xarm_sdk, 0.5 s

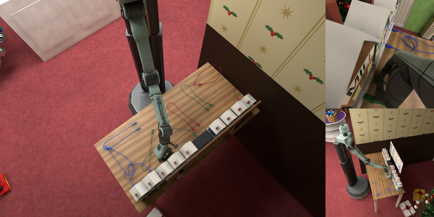R 744 154 25, 15 40 -91, 58 -78 -24, 0, tips 21 42 128, 24 68 131, 8 54 76, -13 52 67. Base. Camera 978 177 1485, -38 -3 -92, 1 100 -4
arm.set_servo_cartesian([744.3, 153.6, 24.8, -165.1, -20.5, 31.5])
arm.set_gripper_position(3)
arm.move_thumb(20.9, 41.6, 128.4)
arm.move_index(24.3, 68.3, 131.2)
arm.move_middle(8.1, 53.9, 76.2)
arm.move_ring(-13.4, 52.2, 66.9)
base.move(0.0, 0.0, 0.0)

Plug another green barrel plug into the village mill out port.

arm.set_servo_cartesian([755.1, 163.3, 26.7, -165.2, -20.6, 31.7])
arm.set_gripper_position(0)
arm.move_thumb(24.6, 58.5, 120.4)
arm.move_index(28.3, 51.9, 120.8)
arm.move_middle(8.1, 53.1, 76.7)
